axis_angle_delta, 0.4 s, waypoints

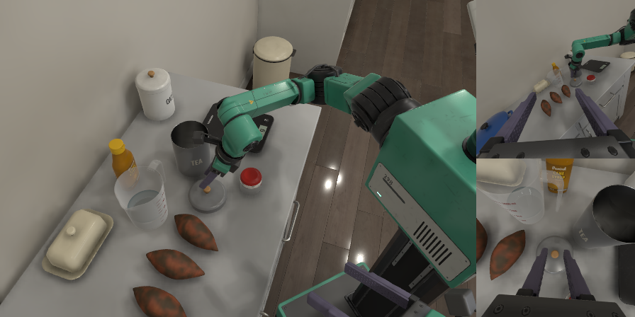R 387 -396 93, 34 -29 -89, -65 -76 -1, 32. L 348 53 371, 31 -89 -33, -93 -22 -29, 80. Camera 559 168 920, -27 -56 -79, -90 43 0

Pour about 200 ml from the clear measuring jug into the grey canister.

right position: 3.7 -3.1 6.6; rotation: -0.49 -0.70 -0.52 6.6
left position: 0.0 0.0 0.0; rotation: -0.32 -0.91 0.26 0.1
